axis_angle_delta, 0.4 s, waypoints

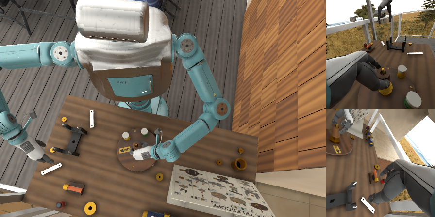R 412 -380 225, 0 0 -100, 87 50 1, 46, tips 15 5 125, 15 89 125, 6 43 74. L 401 -5 119, -49 -25 -84, -45 89 0, 20, tips 15 -23 124, 15 -71 125, 6 -44 63. Base. Camera 577 82 1122, -34 6 -94, 10 99 2

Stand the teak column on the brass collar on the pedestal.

right position: 0.1 0.0 0.0; gripper: 4.7; thumb: 0.0 0.0 0.0; index: 0.0 0.1 0.0; middle: 0.0 0.0 -0.1
left position: 0.0 0.0 -3.0; rotation: 0.47 -0.85 0.23 0.1; gripper: 0.5; thumb: 0.1 -1.2 -0.3; index: 0.1 1.2 -0.3; middle: 0.0 0.0 0.1
base: 0.0 0.0 0.0
